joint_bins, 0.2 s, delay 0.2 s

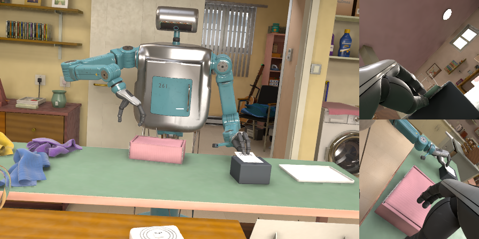R joints 73 51 -71 113 92 -65 -29, 424 -144 145, -1 -5 -100, 10 99 -5, 76, tips 15 1 124, 21 92 125, 4 92 125. L joints -3 15 -2 101 -96 -20 109, 540 339 81, 84 21 -50, -48 -12 -87, 0, tips 15 -42 124, 21 -54 125, 4 -55 125. Torso joints 306. Base. Camera 1995 152 460, -98 -5 -18, -7 99 8

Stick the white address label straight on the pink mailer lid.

128 127 128 126 128 128 128 202 128 128 128 128 128 128 128 128 128 123 126 133 146 171 131 82 0 128 128 128 128 128 128 128 128 128 128 128 128 128
